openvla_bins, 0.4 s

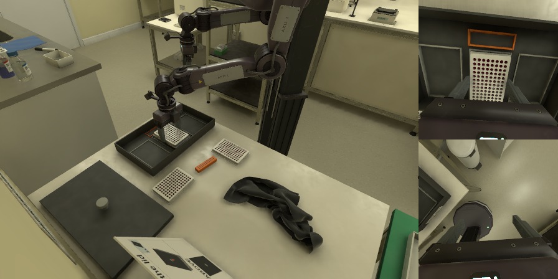R -110 -348 1165, -7 75 66, -21 -66 72, 110. L -154 -27 963, 0 74 67, 61 -53 58, 80. Base. Camera 671, 0 -74 -67

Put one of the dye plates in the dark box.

128 128 128 128 128 128 255 128 129 128 128 128 128 167 128 128 128
